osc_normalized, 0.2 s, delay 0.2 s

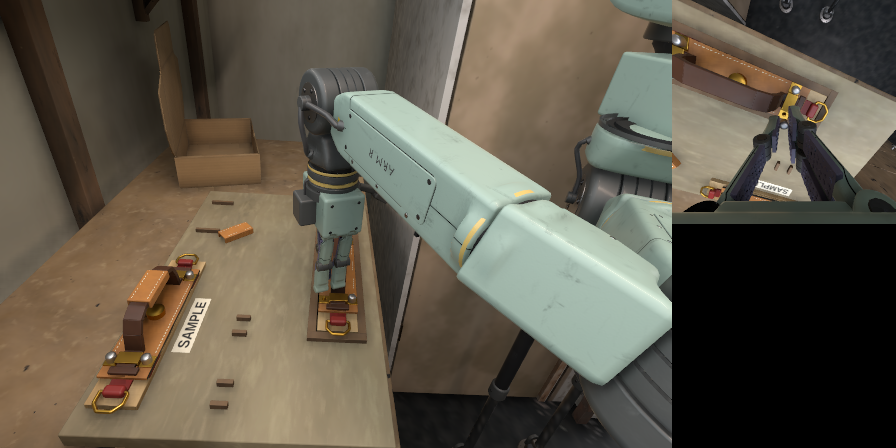R 599 -65 87, 0 0 -100, -20 98 0, 11. Base. Camera 684 340 436, -19 -82 -53, -98 19 6

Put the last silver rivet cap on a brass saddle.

[-0.006, 0.002, -0.038, 0.000, 0.000, 0.000, 1.00, 0.000, 0.000, 0.000]
